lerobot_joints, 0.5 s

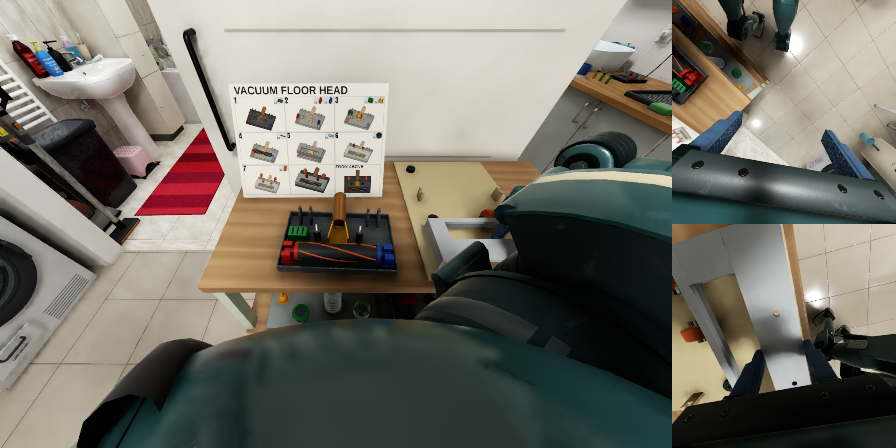R joints 96 142 -96 137 -95 91 119, 118 -484 923, 1 0 -100, -82 57 -1, 52. L joints 140 48 -109 110 -53 98 -121, 364 203 1162, 0 0 -100, 0 100 0, 110. Torso joints 375. Base. Head -34 49. Camera 94 -44 1301, 55 -37 -75, -57 -82 0
{"right_j1.pos": 96.1, "right_j2.pos": 141.8, "right_j3.pos": -96.3, "right_j4.pos": 136.6, "right_j5.pos": -95.4, "right_j6.pos": 91.4, "right_j7.pos": 119.4, "right_grip.pos": 48, "left_j1.pos": 140.0, "left_j2.pos": 48.2, "left_j3.pos": -108.7, "left_j4.pos": 109.7, "left_j5.pos": -53.1, "left_j6.pos": 98.2, "left_j7.pos": -121.2, "left_grip.pos": 100, "t1.pos": 375.4, "forward.pos": 0.0, "left.pos": 0.0, "turn_left.pos": 0.0, "pan.pos": -34.4, "tilt.pos": 48.5}

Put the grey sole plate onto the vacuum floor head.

{"right_j1.pos": 95.8, "right_j2.pos": 129.8, "right_j3.pos": -88.1, "right_j4.pos": 137.4, "right_j5.pos": -88.2, "right_j6.pos": 96.7, "right_j7.pos": 103.4, "right_grip.pos": 39, "left_j1.pos": 140.1, "left_j2.pos": 48.1, "left_j3.pos": -108.6, "left_j4.pos": 109.5, "left_j5.pos": -52.9, "left_j6.pos": 98.5, "left_j7.pos": -121.3, "left_grip.pos": 100, "t1.pos": 373.3, "forward.pos": -0.1, "left.pos": -0.1, "turn_left.pos": 0.0, "pan.pos": -34.4, "tilt.pos": 48.5}
